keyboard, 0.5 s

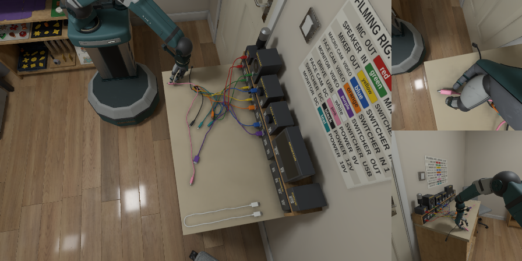R -75 961 666, -48 78 -39, 51 62 59, 11, tips 15 29 124, 15 67 126, 7 43 73. Base. Camera 996, 3 92 38, 100 -4 0

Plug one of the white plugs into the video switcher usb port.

> d23 r52 w24 k6 e8 l12 x1 middle 0 1 1
